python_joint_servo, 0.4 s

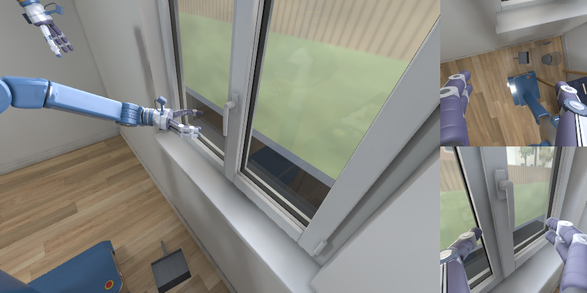R joints 138 -12 83 70 47 45, 790 -288 1328, 79 -61 -9, -61 -79 0, 100, tips 0 -59 146, 12 58 146, -12 58 146. L joints 172 8 69 3 -91 72, 527 247 1480, 20 -17 -96, -29 -95 11, 126, tips 0 75 145, 12 -74 147, -12 -74 147. Torso joints 840. Camera 479 -780 1701, 50 58 -64, 78 -63 3
right.servo_j([2.411, -0.207, 1.443, 1.228, 0.829, 0.792])
right.gripper.move(0.100)
right.move_thumb(0.000, -0.059, 0.146)
right.move_index(0.012, 0.058, 0.146)
right.move_middle(-0.012, 0.058, 0.146)
left.servo_j([3.000, 0.134, 1.198, 0.048, -1.580, 1.257])
left.gripper.move(0.126)
left.move_thumb(0.000, 0.075, 0.145)
left.move_index(0.012, -0.074, 0.147)
left.move_middle(-0.012, -0.074, 0.147)
torso.move(0.840)

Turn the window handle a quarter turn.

right.servo_j([2.359, -0.165, 1.381, 1.189, 0.822, 0.779])
right.gripper.move(0.076)
right.move_thumb(0.000, -0.045, 0.146)
right.move_index(0.012, 0.045, 0.146)
right.move_middle(-0.012, 0.045, 0.146)
left.servo_j([2.997, 0.131, 1.194, 0.050, -1.581, 1.257])
